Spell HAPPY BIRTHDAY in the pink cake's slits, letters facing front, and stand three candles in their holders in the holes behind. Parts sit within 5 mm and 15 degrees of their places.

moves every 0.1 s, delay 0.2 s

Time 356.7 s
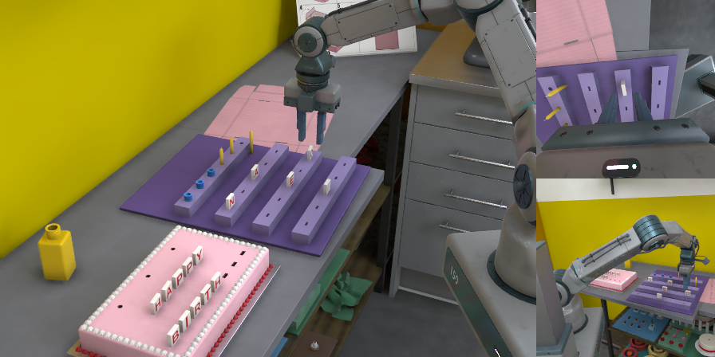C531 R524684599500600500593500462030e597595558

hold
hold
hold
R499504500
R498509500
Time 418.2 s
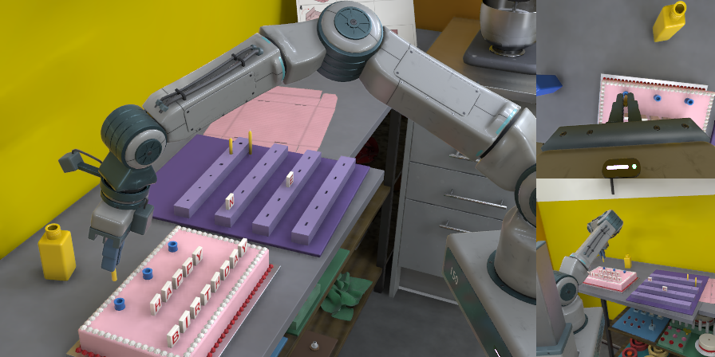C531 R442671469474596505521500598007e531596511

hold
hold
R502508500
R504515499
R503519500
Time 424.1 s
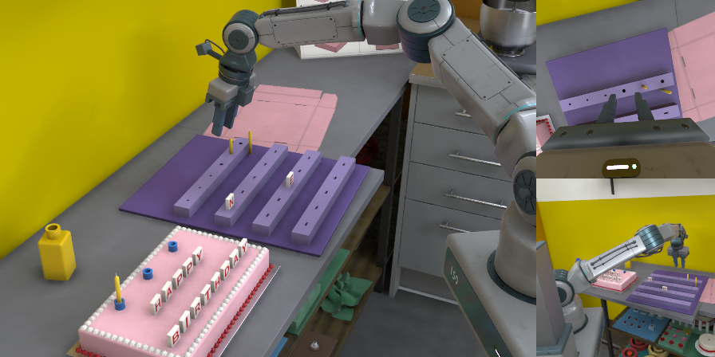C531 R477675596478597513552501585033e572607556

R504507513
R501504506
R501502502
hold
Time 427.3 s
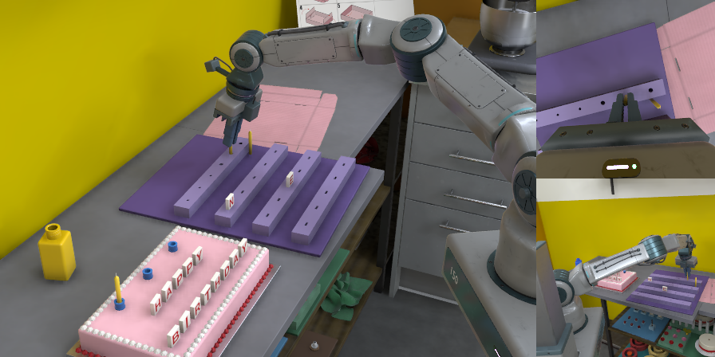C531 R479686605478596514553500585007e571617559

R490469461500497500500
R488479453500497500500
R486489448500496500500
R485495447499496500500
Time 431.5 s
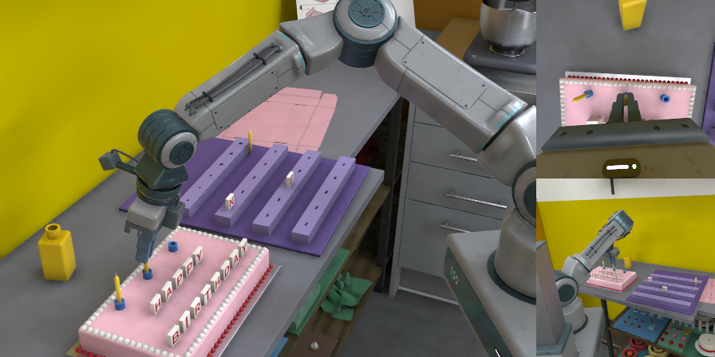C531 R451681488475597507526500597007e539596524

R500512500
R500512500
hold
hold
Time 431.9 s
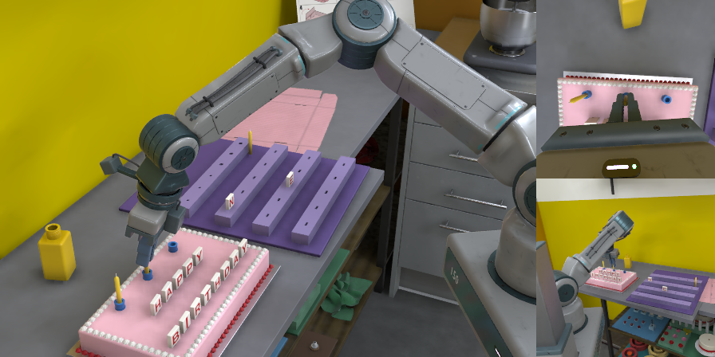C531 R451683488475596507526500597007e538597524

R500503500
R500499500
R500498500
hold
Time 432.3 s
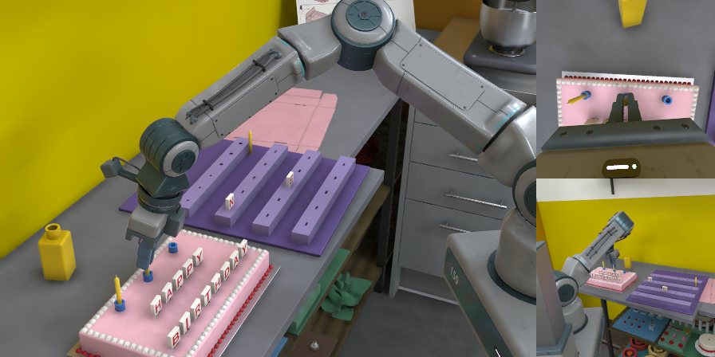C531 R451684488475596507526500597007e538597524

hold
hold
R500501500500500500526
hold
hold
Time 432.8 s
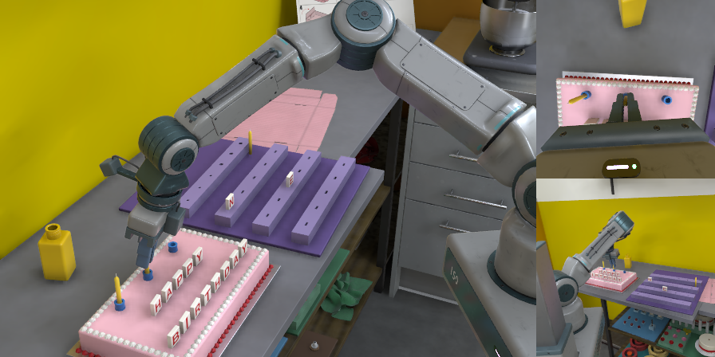C531 R451683488475597507526500597007e538597524

hold
hold
hold
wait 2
R500499500
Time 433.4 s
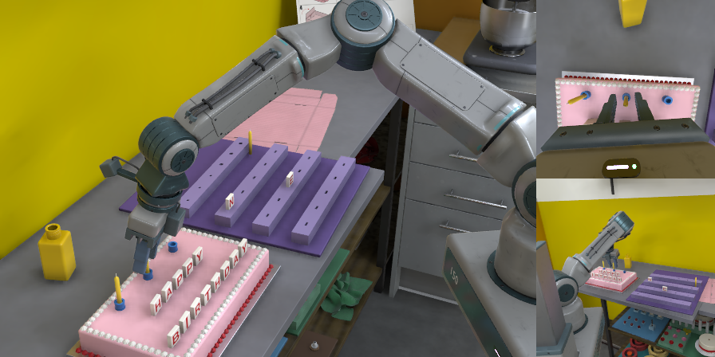C531 R451684488475597507526500597033e538597524

R500495500
R500489500
R500478500
R501470503
R504467513
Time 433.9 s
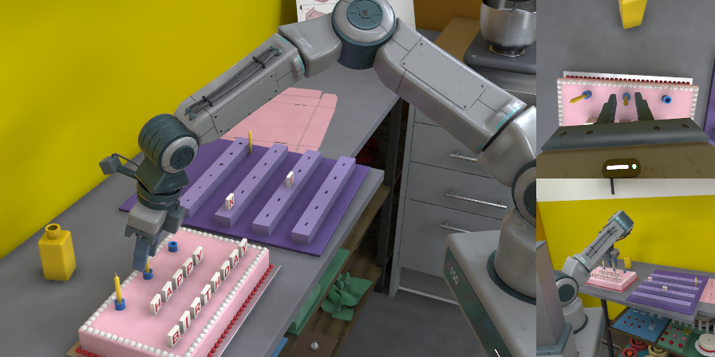C531 R451682488475597507526500597033e539596524

R508470527500501500500
R513481541500503500500
R516492550500504500500
R517501553500504500500
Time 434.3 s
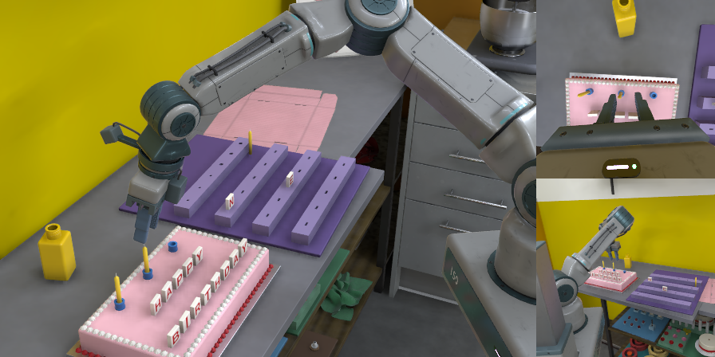C531 R452669493475597507526500596033e544591526

R517503553500504500500
R517504553500504500500
R517504553500504500500
R517504553500504500500
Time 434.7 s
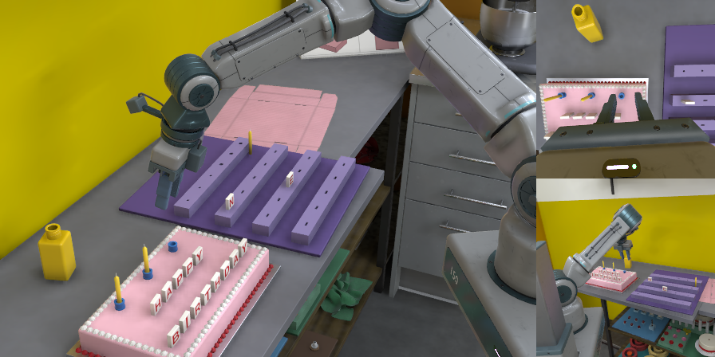C531 R459668514475596508532500595033e555589536

R517504553500504500500
R517504553500505499500
R517504553500505499500
R516504553500505500500
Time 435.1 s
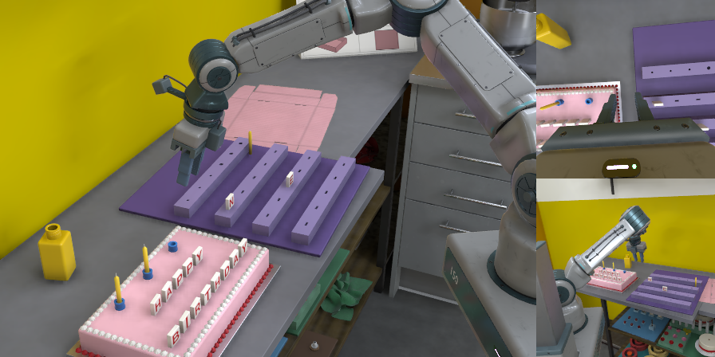C531 R465670536475596509537500593033e564590544

R517504553500505500500
R517504553500505500500
R517504553501505500500
R517504553501505500500
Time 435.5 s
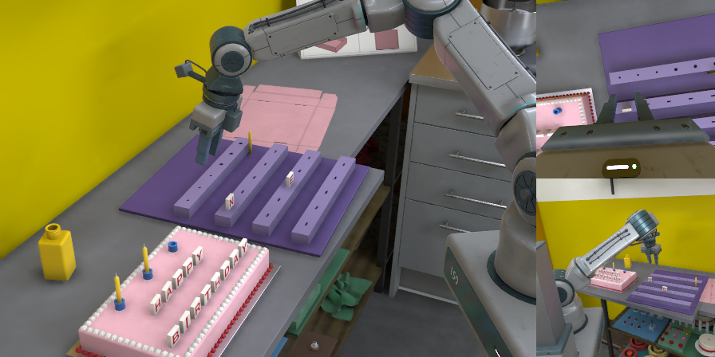C531 R472671558477597511544500590033e572594550

R517504553500504500500
R517504553500504500500
R517504553500504500500
R516504553501504500500
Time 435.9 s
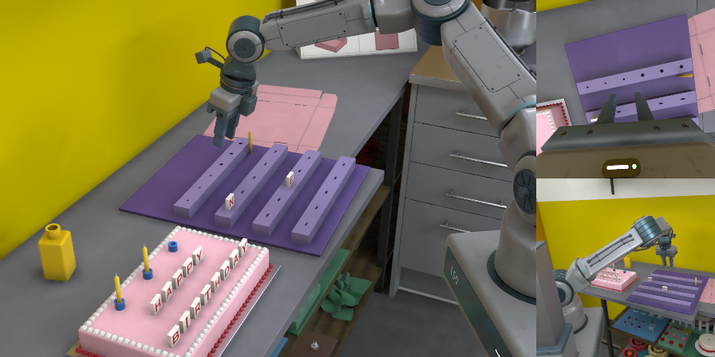C531 R479673580477597512549500587033e577599555

R516505551500504500500
R515506545500503500500
R512506538500503500500
R508507527501502500500
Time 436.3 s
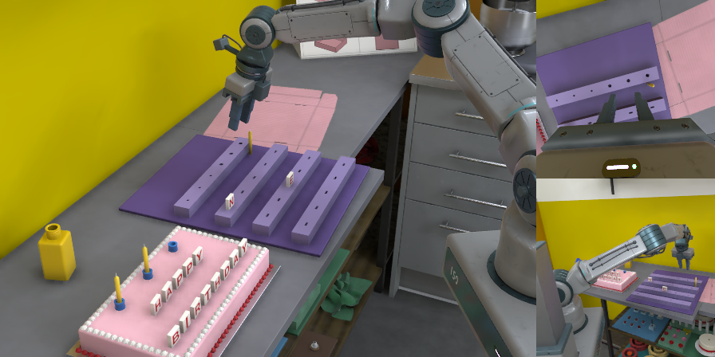C531 R486675602478597514554500584033e579606559

R505508517
R503506508
R501503503
R500501501
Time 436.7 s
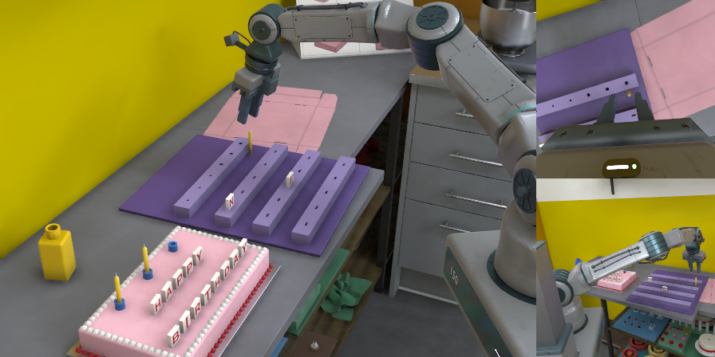C531 R489677614478597514556500583033e577612561

hold
hold
hold
R500505500
R500512501
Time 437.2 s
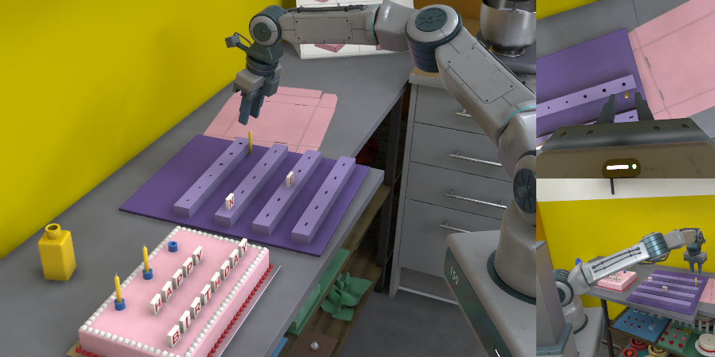C531 R490678615479597515556500583033e577613561

R500519501
R499521500
R500521499
R500521500
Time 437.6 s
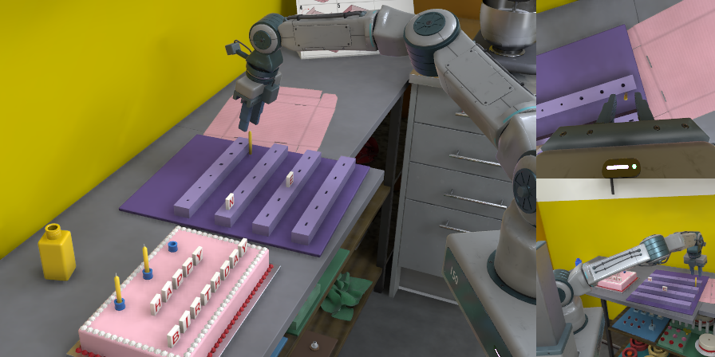C531 R489684615479597515556500583033e577615561

R500517500
R500513500
R500507500
R500503500
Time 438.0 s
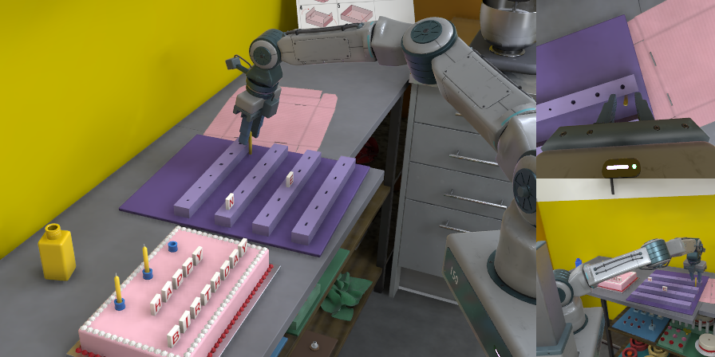C531 R489692615479597515556500583033e577619562

hold
hold
hold
R500500500500500500468
hold
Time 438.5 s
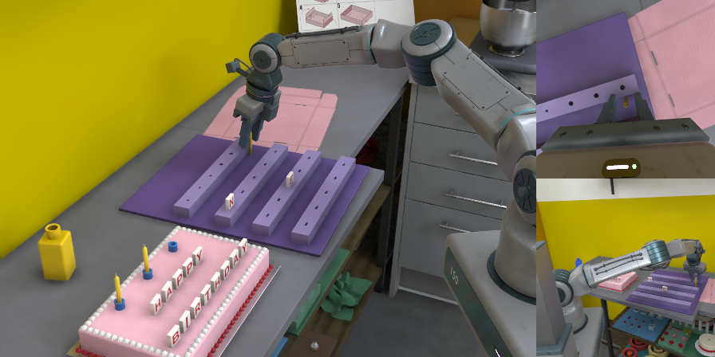C531 R489693615479597515556500583033e576620562

hold
hold
R500497500
R500493500
R500484500
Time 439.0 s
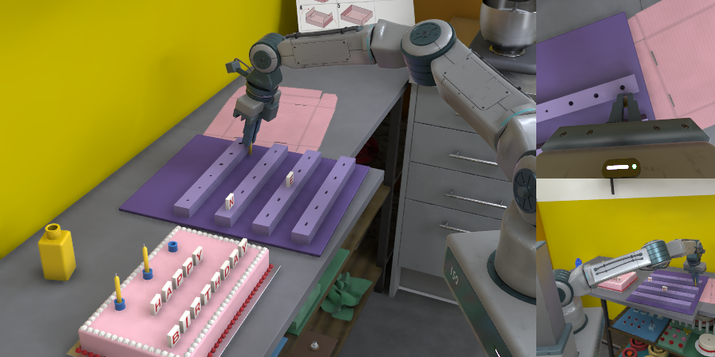C531 R489693615479597515556500583007e576620562

R500473499
R498463492500499500500
R495458481500498500500
R490462468500497500500
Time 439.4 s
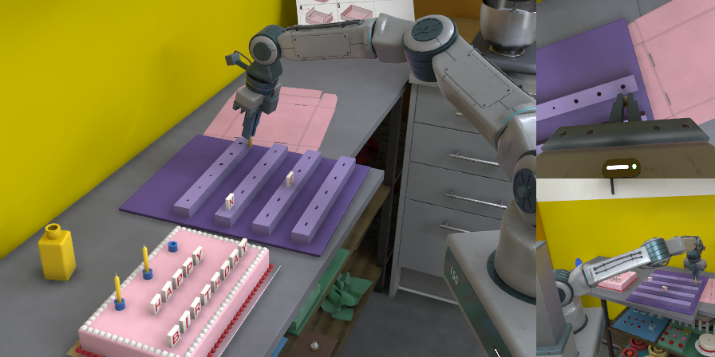C531 R489687615478597515556500583007e577617562

R487472457500497500500
R484484449500496500500
R483492446499496500500
R483496445499496500500
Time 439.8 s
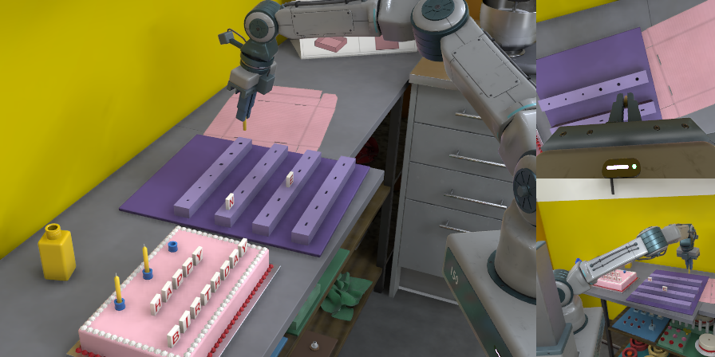C531 R486672604478596514554500584007e579606559

R483498445500495500500
R484498445500495500500
R484499445500496500500
R483498445499496500500
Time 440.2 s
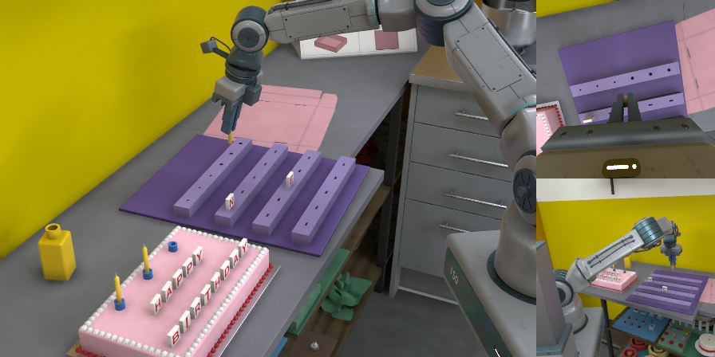C531 R479670581477596513548500588007e578598555

R483498445499495500500
R483498446500495500500
R484498446500495500500
R483498445500496500500
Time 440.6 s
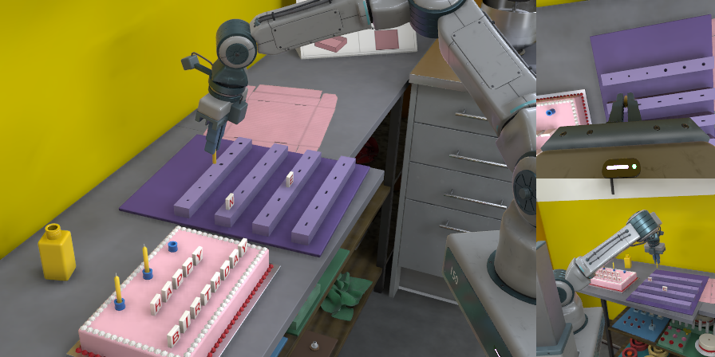C531 R473669558476597511543500590007e573593550

R483498445500496500500
R483499445500496500500
R484499445499496500500
R485499449499497500500
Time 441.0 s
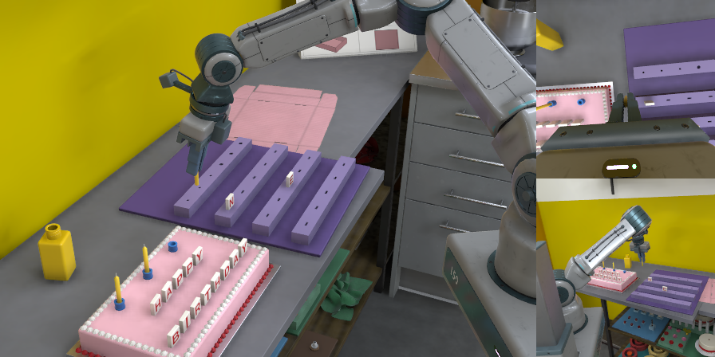C531 R466669536476597510537500593007e565589543

R487501456500497500500
R490503467
R493505477
R496506486
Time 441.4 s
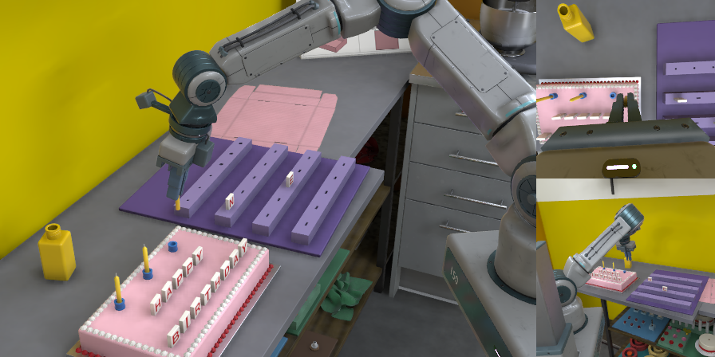C531 R460669515476597508533500595007e556588536

R498505494
R499503498500499500500
hold
hold
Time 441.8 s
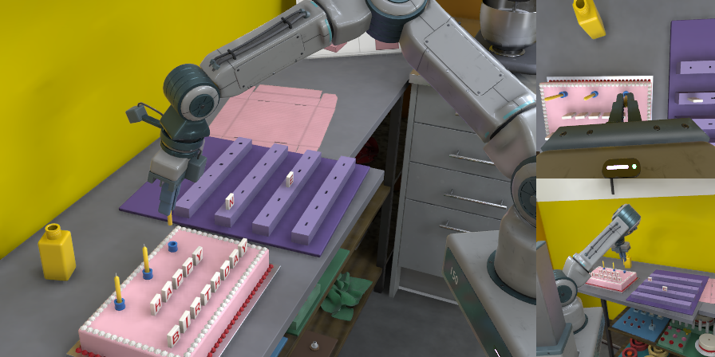C531 R458671508476597508532500595007e552589533

hold
hold
hold
R501499501
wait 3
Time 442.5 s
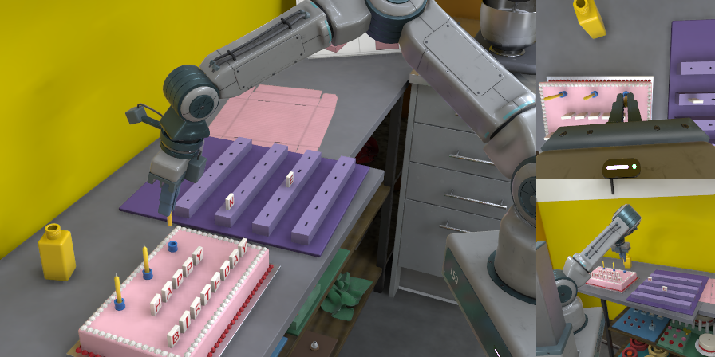C531 R458671508475597508531500595007e552589533

R501508500
R503515499
R503519499
R501518499
R500515500
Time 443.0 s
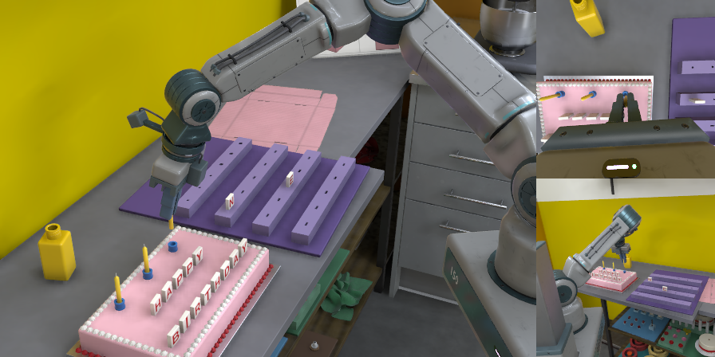C531 R459674508476597508531500595007e551590534

R500512500
R500508500
R500507500
R500507500
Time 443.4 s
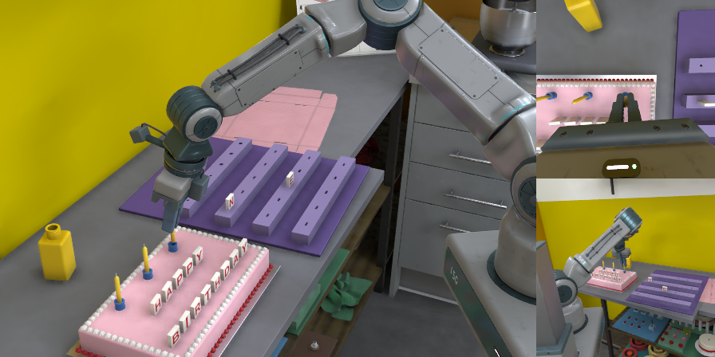C531 R459680508476597508531500595007e550593534

R501510500
R501511500
R501510501
R501507501
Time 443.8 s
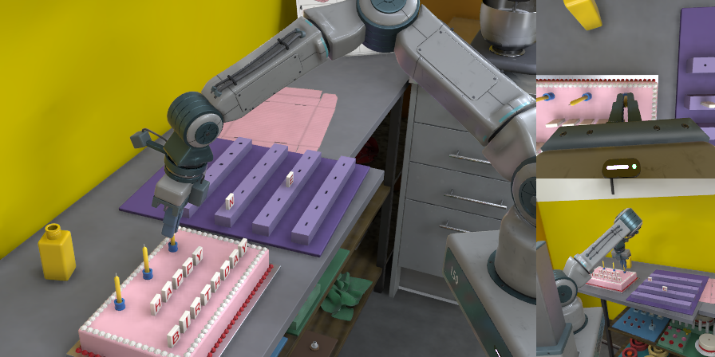C531 R459682508475596508531500595007e549594534

hold
R501501500
R501498500
hold
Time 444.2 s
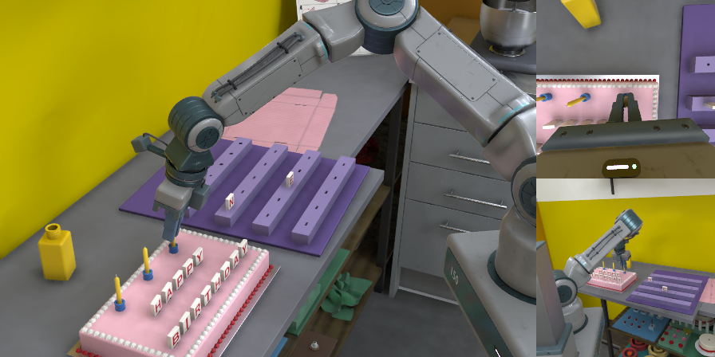C531 R459684508475596508531500595007e549594535

R501498500
hold
hold
hold
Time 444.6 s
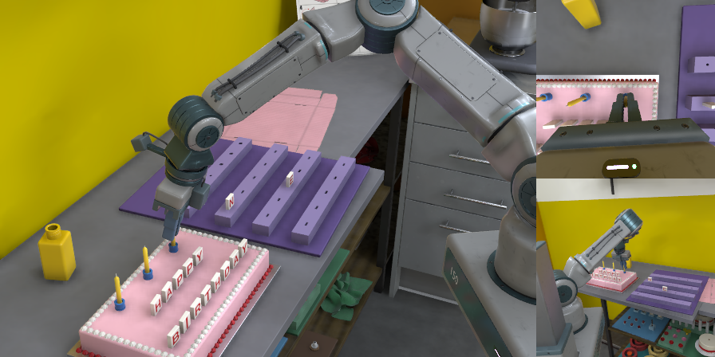C531 R459683508475596508531500595007e549594535

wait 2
R500500500500500500526
hold
R500500500
hold
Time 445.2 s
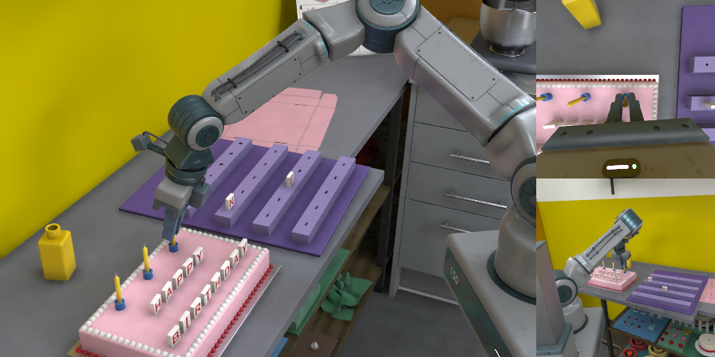C531 R459683508475596508531500595027e549594535

R500498500
R500494500
R500485500
R500476501
R500466501
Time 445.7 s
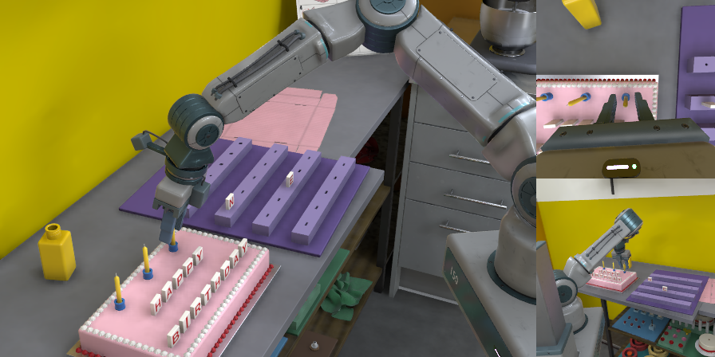C531 R459682508475596508531500595033e550594535

R500456500500501500500
R505454495500501501500
R513458486501501502500
R522468478501501503500
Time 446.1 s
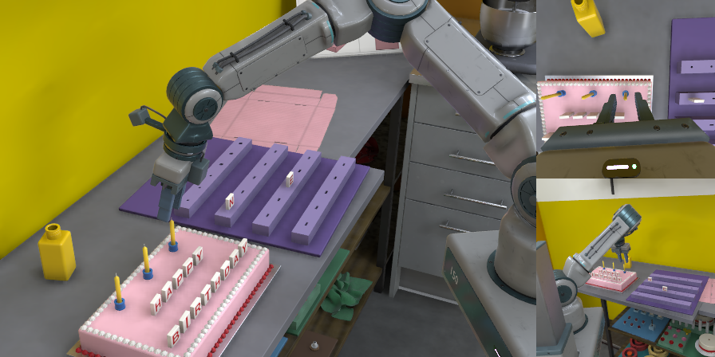C531 R459669508475596508532500595033e553588533

R529478470501502503500
R533487467501502503500
R534491465501501503500
R531493468501501502500
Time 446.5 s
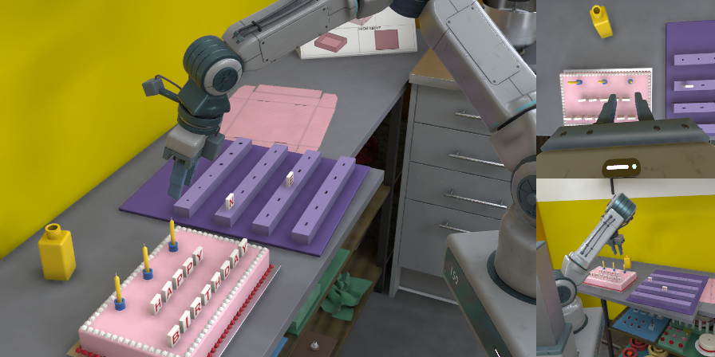C531 R467656500471595510534500594033e561576530

R527494474501501501500
R519496482
R511498489
R505499494499500500500
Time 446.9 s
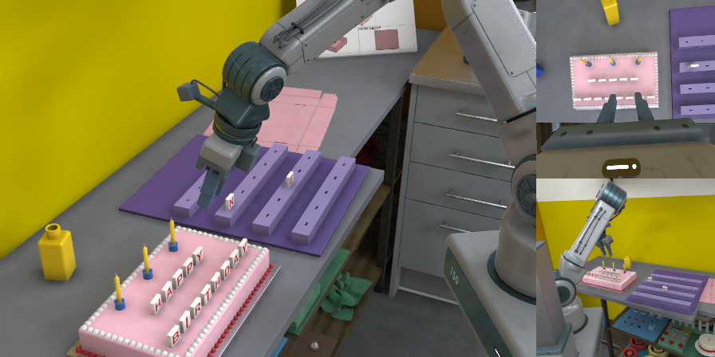C531 R480652487468594512535500594033e569566523

hold
hold
hold
hold
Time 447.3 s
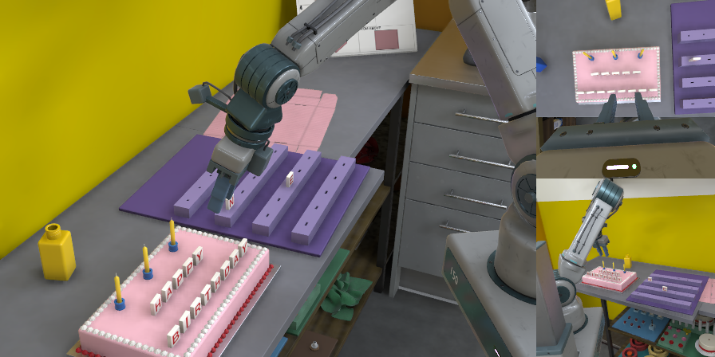C531 R483652484468594512535500594033e571564521

hold
hold
hold
hold
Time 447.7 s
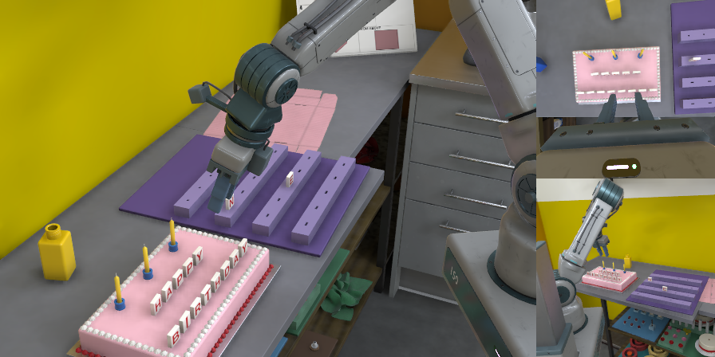C531 R483652484468594512535500594033e571564521

hold
hold
hold
hold
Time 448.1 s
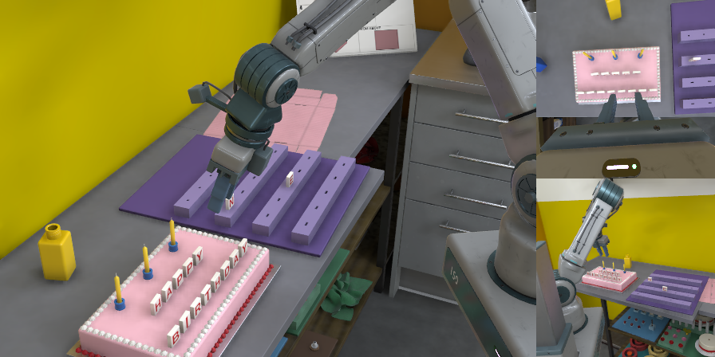C531 R483652484468594512535500594033e571564521

done
